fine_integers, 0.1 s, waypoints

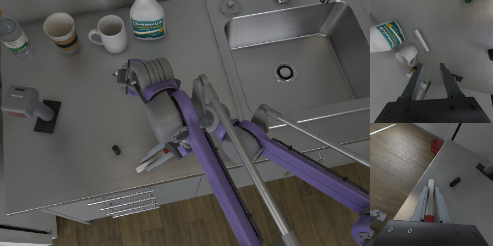R 429 349 42, -16 74 -66, 92 35 17, 17. L 635 363 160, 50 27 -82, -86 27 -44, 45. Camera 191 316 945, 34 -9 -93, -21 -98 2
42939,34903,4181,-12970,-20522,-7920,1742,63472,36262,16001,-16070,19729,-1510,4458

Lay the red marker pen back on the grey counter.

42927,34953,3179,-14989,-18808,-6933,25,65336,36667,15783,-14974,19944,-1108,4458
